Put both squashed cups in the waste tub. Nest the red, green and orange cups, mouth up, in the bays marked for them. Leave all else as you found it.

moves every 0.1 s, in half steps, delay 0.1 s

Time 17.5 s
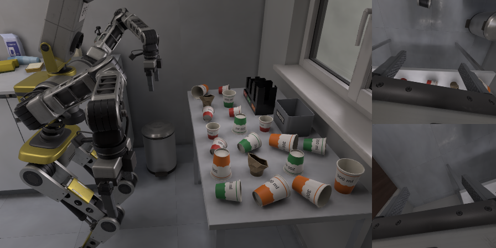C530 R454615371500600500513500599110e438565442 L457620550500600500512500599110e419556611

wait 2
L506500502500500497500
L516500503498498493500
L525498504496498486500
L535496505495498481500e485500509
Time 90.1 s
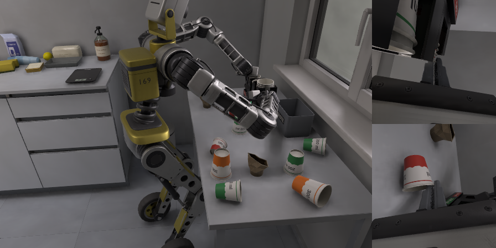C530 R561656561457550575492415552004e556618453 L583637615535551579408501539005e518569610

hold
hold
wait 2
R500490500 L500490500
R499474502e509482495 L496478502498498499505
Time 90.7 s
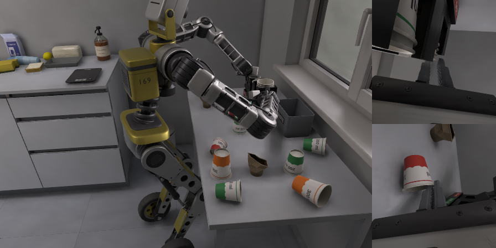C530 R561656560457550575492415552004e556618453 L583637615535551579408501539015e518569610

R499440502501500498500 L472462513482488491500
R496410505501500496500 L446454526462478480500
R490386515504498485500 L423462538447464473500
R484378526507498472500 L411480541439454471500
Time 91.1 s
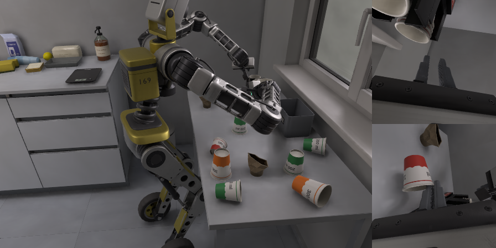C530 R560641561459551576489415551004e559613451 L575629619532561572405517527020e511563618

R479386542511496455500 L405492542437446473500
R478400559512494440500 L402496542439442477500
R490424577509494431500 L402498542441438484500
R508448589507492424500 L402500542443436488500
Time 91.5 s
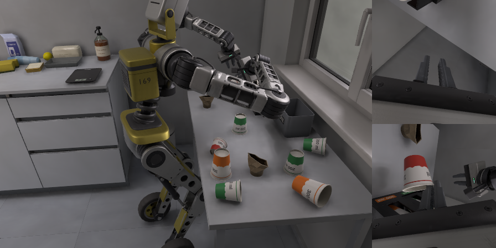C530 R556618572476557579457421544004e566601455 L555627628521584549410536476020e489562638

R531470599504490421500 L403502540445434492500
R551486603499490422500 L403502540447432499500
R568500603494492428500 L407502539452432505500
R580510602490492433500 L416500535458438507500
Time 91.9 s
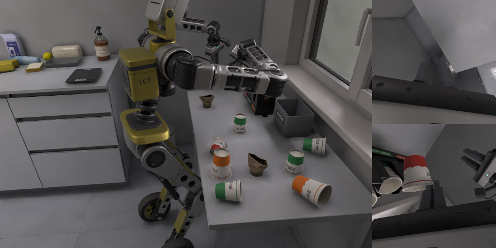C530 R563612593504562579418457538004e570591476 L534627636508598519437520425020e464567647

R583520595488492442500 L439500525471454507500
R577528583488494452500 L462502516482472506500
R557532556491498467500 L484502507492486507500
R535528530495498481500 L495500503497496503500
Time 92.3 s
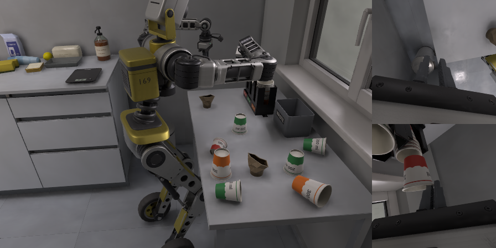C530 R580617613526562574406498535004e565585500 L522627641500600500463500407020e451571648

R517518511
hold
hold
hold
R501516498
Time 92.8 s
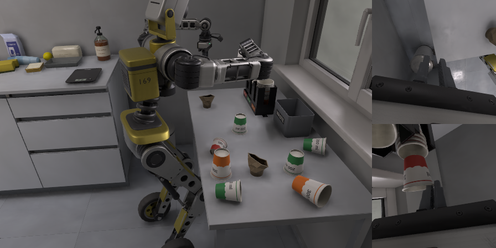C530 R582619615528562574406501535004e564586502 L522627641500600500462500407020e451571648

R501530498503500500500
R501542498
R501546498
R500546500
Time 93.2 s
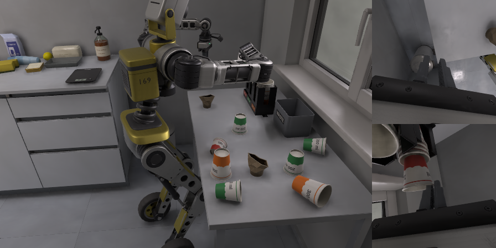C530 R582625614528561574406501535004e564589501 L522627641500600500462500407020e451571648

R500542500
R500532500
R500520500
R500510500
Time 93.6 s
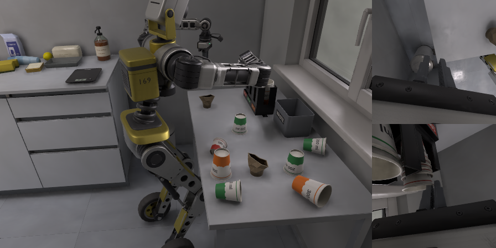C530 R582634614528561575406501535004e563594502 L522627641500600500462500407020e451571648

R501504498500500500510
hold
R500502500
hold
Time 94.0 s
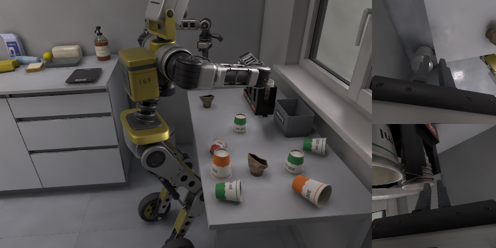C530 R583635614528561575406501535014e563594502 L522627641500600500462500407020e451571648

hold
hold
R500488500 L500502487499504502500e503494500
R498474493500502503500 L502504468496510502500e508490499
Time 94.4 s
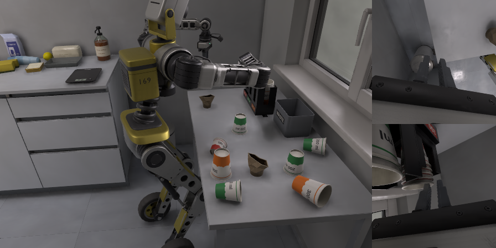C530 R582634614528561574406501535014e563594502 L522627640499600500461500408020e451571648

R488456464500504510500 L503508438490522502500
R477446430498504519506 L502512414486530504500
R465454397496506527500 L504514398483536505500
R456474375494510536500 L507516393482538506500
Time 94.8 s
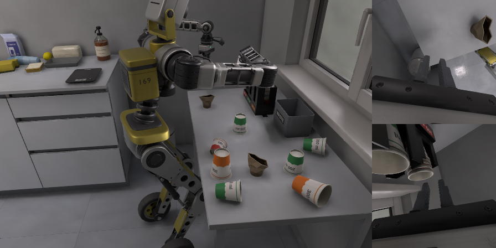C530 R578625601523565573408490538020e568589489 L523630624496600491444491418020e456570648

R454488366493510538500 L505516391482538503500
R455496361493510538500 L504516390480538502500
R453502360492512539500 L504516390479536501500e557496489
R456506360489514540500 L504516390479536501500e562498486
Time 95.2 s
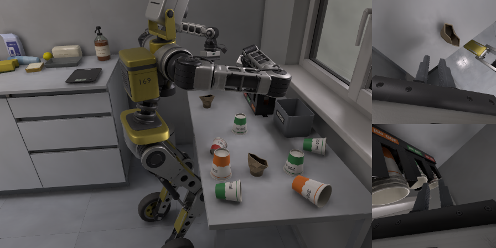C530 R568623572510573568418467547020e570588463 L524633600489597480424479439020e468570647

R457508358487514538500 L504514390478536498500
R460512358486514540500 L504516390478536498500
R461514356484516539500 L504516393478536495500
R464514356483516537500 L504516393478534495500
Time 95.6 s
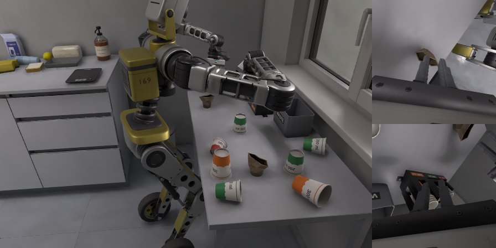C530 R560625542496580560435452559020e562587437 L525637577484594469410473466020e482573643

R467516356482516539500 L502516392477534494500
R471518357480516538500 L505518391477534494500e568528463
R473520355478518537500 L504518393475532493500e565528457
R475520355477520535500 L502518392476532491500
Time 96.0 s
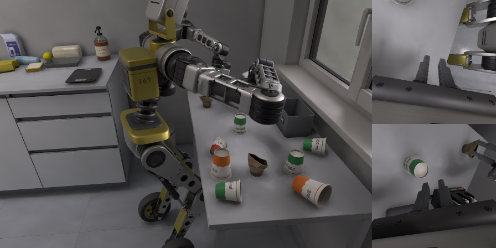C530 R555628515483584552454447571020e549584419 L526640556479589459404473491020e493577637

R478522354476520537500 L501520393476530491500
R483524355474520536500 L502520392476530488500
R487526353472520534500 L503520394476528488500
R488528352469520532500e436484472 L501520393476528488500
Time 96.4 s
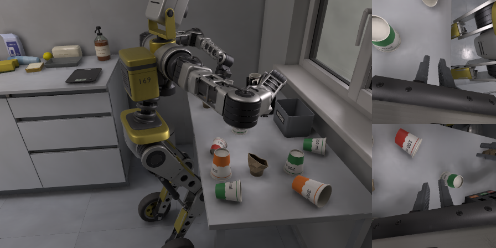C530 R550633481466586539482454587020e525576403 L526644530474582448404482520020e509588622

R490530353467520532500e450488483 L500524395476526488500
R494532354465520531500 L499526396476524488500
R495536353463520530500 L498528401479522488500
R495540355465520528500 L494528411480518489500
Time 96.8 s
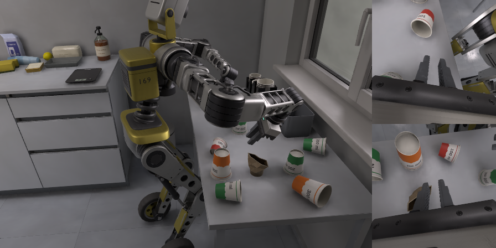C530 R549639454454585526502472596020e517574400 L526649510470575441408493538020e515596611

R492548366464518525500 L494524437488512493500
R489550383465516521500 L495520465494506495500
R484546421476510514500 L497512485
R485534458487506507500
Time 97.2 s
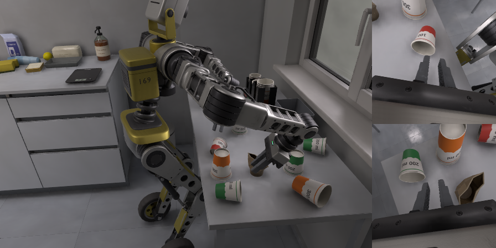C530 R547649428442580513517497598020e517573400 L525654498469572438411501546020e518604600

R491520482
hold
hold
hold
R490508502498498499500 L495506493
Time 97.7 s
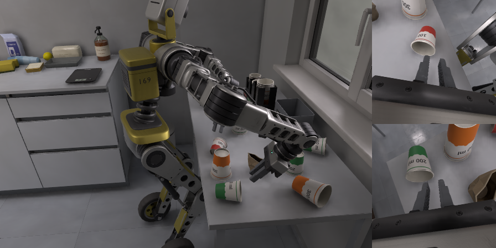C530 R545652424441580511519500598020e518573401 L525654498469572438411501546020e518604600

R480518502 L491514485499498502500
R475526503500498500500 L489522478
R475528503 L488526477
R476530504 L488526477
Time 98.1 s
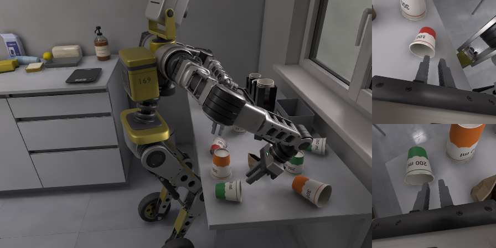C530 R541656425441580510518501598020e517572400 L523658495469571437411501545020e518607596

R479528504 L489524478
R483520505 L494518485
R490512502 L495510491
R494508501 L498506496
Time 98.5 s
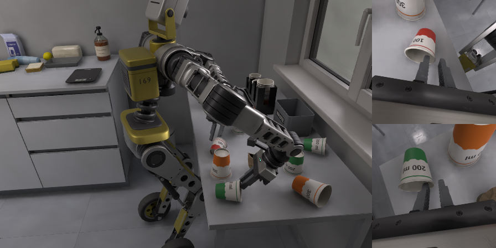C530 R537661426441580510517501598020e517572401 L521662491469571437411501545020e518609593

hold
hold
R500500500500500500480 L500500500500500500480
hold
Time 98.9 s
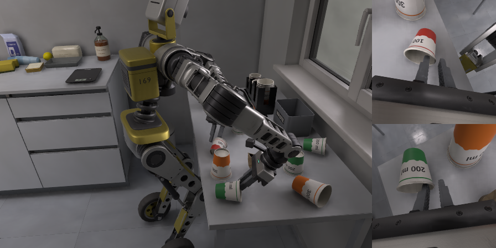C530 R537662426441580510518501598020e517572401 L521663490469571437411501545015e518609593

hold
L498500499
hold
hold
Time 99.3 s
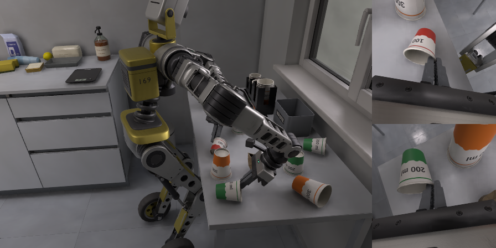C530 R537662426441580510518501598004e517572401 L521663490469571437411501545004e518609593

hold
R500488500 L500492500
R500472500 L500480503e507484503
R502436507501498498500 L502458514503498503500e512464517
R505402517505498497500 L502440530507494503500e511452532
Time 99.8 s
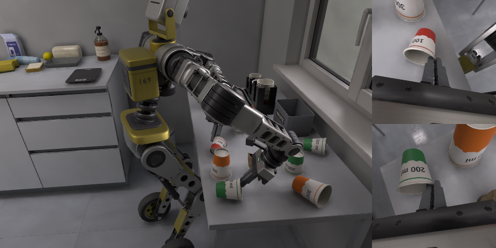C530 R537659426441580510518501598004e516571400 L521661490469571437411501545004e519608593

R509382540511494493500 L501438560513486506500e502444552
R516378564518490491500e468498495 L500446587520478511500e490440574
R522386587523486488500 L501458604523474513500e479440581
R527398604527482486500 L500466608524474514500e471442577
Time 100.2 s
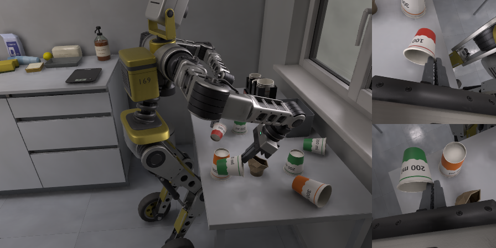C530 R540633436446583514512491599003e506569399 L521647505473577442406491533004e518593608

R530412619529480483500 L501472611524474514500
R533424629530480478500 L501474611524472512500
R535434633533478475500 L502478612524470512500
R536442637531476474500 L501480614524470512500
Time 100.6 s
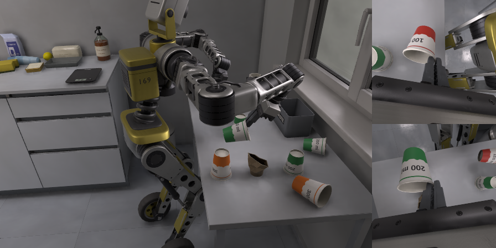C530 R545617457454586523497473596003e514572400 L521642526476583450403480513003e511584621

R538448641531476471500 L501482614524470509500
R537454642529476470500 L501482614522470508500
R537460642529474470500 L501484614522468508500e430460549
R540466645529474467500 L503484615522468508500
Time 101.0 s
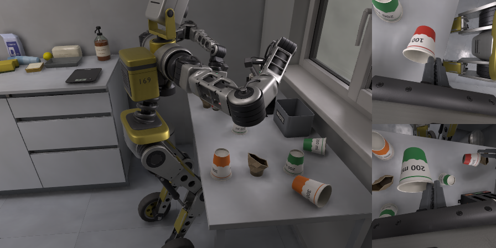C530 R554605490469588536469455584003e541578412 L521637553481590460405473483003e493574637

R542472646526476464500 L503484615523468506500
R539476647524476463500 L501486614522468505500
R540480648524474460500e579502607 L503486615520466503500
R540486648523474459500e566498607 L503488615520466503500e428488522
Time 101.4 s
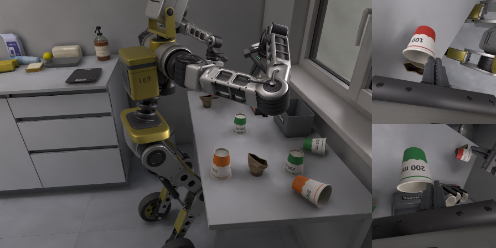C530 R562599521483587547443452567003e560579433 L522634578486595471414474457003e476570645

R540490648520476459500e555496611 L501488614522466502500e432488517
R540494648518476458500 L503486615521466499500e436488513
R543502647517476457500 L501488617518464499500
R543510647515476456500 L503488615518464499500
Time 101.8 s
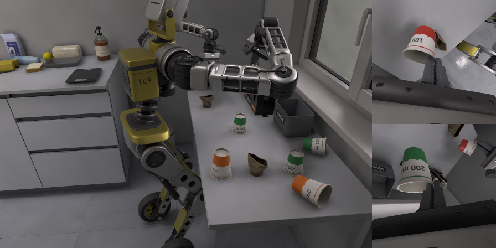C530 R570597552498582557419465548003e570579457 L522631603492598482429482433003e462568648

R542520646513478454500 L503488615520464498500
R540530639511480455500 L503488615518466497500
R535550626508482458500 L502490609517466495500
R531564605506486464500 L502492599515468494500
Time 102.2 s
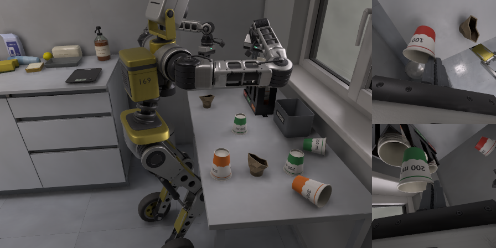C530 R579602582513575564406490532003e571581479 L522628627497600493449492414003e453570648

R520562565503492477500 L501492572511478496500
R510548529502496488500 L501494544507486498500
R504528508 L499498520
R502512501 L501500506
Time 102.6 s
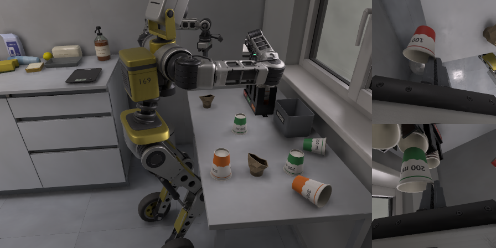C530 R582612594520572567404503526003e570585486 L522627640500600499462499408003e451570648

hold
L501500498
hold
hold
R500516500
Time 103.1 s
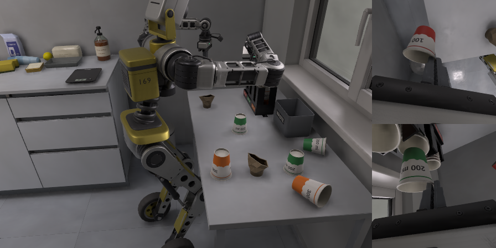C530 R582613594520572567404503526003e569585486 L522627641500600500463500407003e451570648

R502530501
R502544501
R500548500
R500552500499500502500
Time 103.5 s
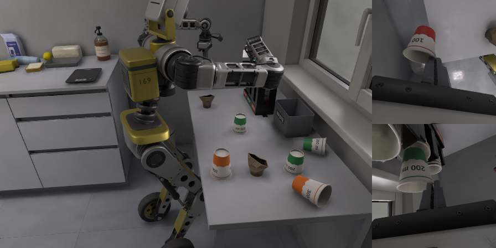C530 R582619594520572567404503526003e569588486 L522627641500600500462500407003e451570648

R500550500
R500548500
R500542500
R500530500
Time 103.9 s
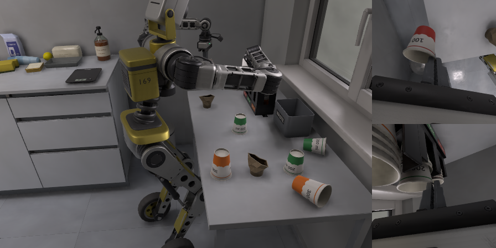C530 R582630594520572566403502526003e568593485 L522627641500600500462500407003e451570648

R500516500
R500508500
R500504500498500499511
R500502500
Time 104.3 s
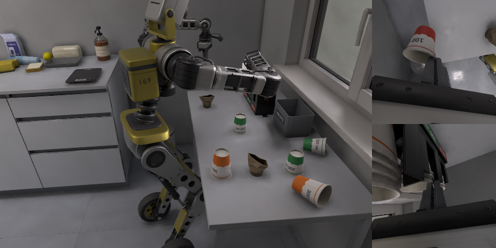C530 R582634594520572566404502526003e568595485 L522627641500600500462500407003e451570648

R500502500500500500500
hold
hold
hold
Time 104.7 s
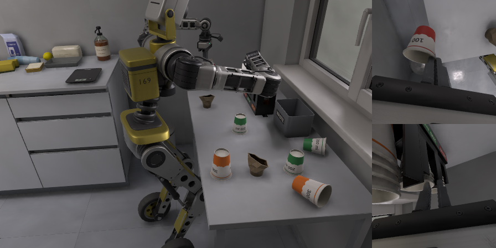C530 R582635594520572566404503526014e568596486 L522627641500600500462500407003e451570648

R500488500 L509498495503506500500
R498476493499502502506 L526494487508512499500
R488458467493512512500 L548486475516524500500e555474495
R476450434484524523500 L567480464522536502500
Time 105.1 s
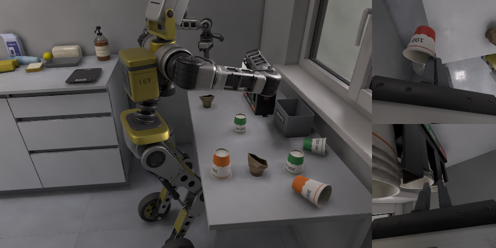C530 R582632594520573566404502527020e568594485 L525626640500600502459502409003e453570648

R465458403477536532500 L579476459525544504500
R456478383470546537500 L585478455527546508500
R452492374467552538500 L588478455527546508500
R450502370464554535500 L590480455528546510500
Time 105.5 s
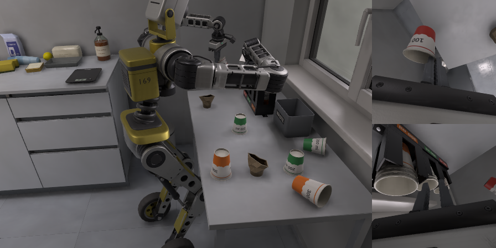C530 R574624572517587545417488554020e571586474 L543621630500598522430516430003e479561642

R450508370462556531500 L588480455528546513500
R450512370463558527500 L588482455526544516500e600474429
R453518370462558521500 L588482455526542518500e595480420
R455526371461558517500 L589484453528542520500
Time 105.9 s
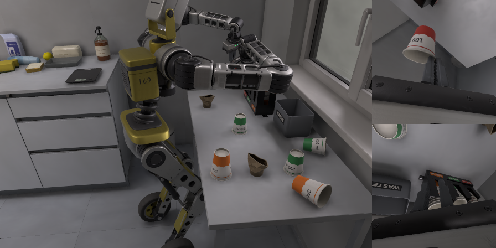C530 R565625548511597520445490583020e571584467 L560618622500592539412518457003e495557632

R457540381463554511500 L583494454527540521500
R460550396468546508500e493504458 L575500460523536519500
R474548430478530505500e494496475 L553508473516526513500
R488538464488514503500e497498488 L530514485509514508500
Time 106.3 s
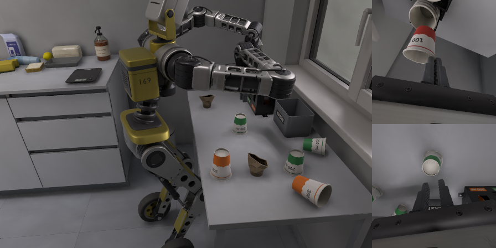C530 R555634521503599489483511598020e569584456 L579616612500582557401508490003e515558610

R496522489 L511514496
R498506499499502502500
R500500500
R500500500500500500500
